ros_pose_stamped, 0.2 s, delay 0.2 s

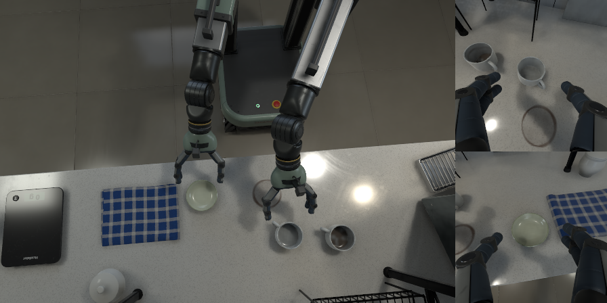R 666 -326 83, 73 -10 -67, -11 -99 2, 99, tips 0 -57 147, 12 59 148, -12 59 148. L 780 -91 107, 73 6 -68, 12 -99 5, 99, tips 0 59 146, 12 -57 147, -12 -57 147. Camera 807 -260 949, -24 2 -97, 8 100 0
right_pose: {position: {x: 0.6655, y: -0.3262, z: 0.0831}, orientation: {x: 0.913, y: -0.046, z: 0.403, w: 0.033}}
right_gripper: {position: 0.0991}
right_thumb: {thumb_x: 0.0000, thumb_y: -0.0569, thumb_z: 0.1474}
right_index: {index_x: 0.0115, index_y: 0.0593, index_z: 0.1482}
right_middle: {middle_x: -0.0115, middle_y: 0.0593, middle_z: 0.1482}
left_pose: {position: {x: 0.7800, y: -0.0912, z: 0.1067}, orientation: {x: -0.914, y: -0.067, z: -0.399, w: 0.002}}
left_gripper: {position: 0.0990}
left_thumb: {thumb_x: 0.0000, thumb_y: 0.0589, thumb_z: 0.1457}
left_index: {index_x: 0.0115, index_y: -0.0573, index_z: 0.1466}
left_middle: {middle_x: -0.0115, middle_y: -0.0573, middle_z: 0.1466}

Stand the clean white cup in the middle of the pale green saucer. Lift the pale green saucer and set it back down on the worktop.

right_pose: {position: {x: 0.6671, y: -0.3249, z: 0.0822}, orientation: {x: 0.912, y: -0.044, z: 0.405, w: 0.033}}
right_gripper: {position: 0.1113}
right_thumb: {thumb_x: 0.0000, thumb_y: -0.0654, thumb_z: 0.1452}
right_index: {index_x: 0.0115, index_y: 0.0635, index_z: 0.1461}
right_middle: {middle_x: -0.0115, middle_y: 0.0635, middle_z: 0.1461}
left_pose: {position: {x: 0.7804, y: -0.0923, z: 0.1058}, orientation: {x: -0.915, y: -0.070, z: -0.398, w: 0.003}}
left_gripper: {position: 0.0900}
left_thumb: {thumb_x: 0.0000, thumb_y: 0.0585, thumb_z: 0.1455}
left_index: {index_x: 0.0115, index_y: -0.0567, index_z: 0.1463}
left_middle: {middle_x: -0.0115, middle_y: -0.0567, middle_z: 0.1463}
